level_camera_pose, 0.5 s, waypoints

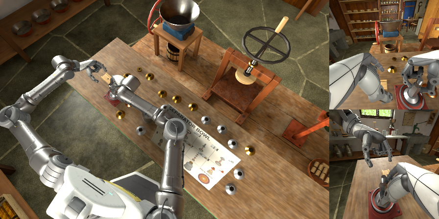R -321 1063 617, -50 85 -17, -30 1 95, 6, tips 17 34 122, 19 65 124, 7 48 67, -11 47 60. L -385 1022 690, 45 86 -22, -43 0 -90, 47, tips 12 -7 134, 16 -94 135, 6 -47 80, -11 -43 71. Base. Camera 1155, 0 91 41, 100 0 0
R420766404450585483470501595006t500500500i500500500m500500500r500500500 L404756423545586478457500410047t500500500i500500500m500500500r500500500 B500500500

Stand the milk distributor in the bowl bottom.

R420767404450585483470501595010t500497500i500502500
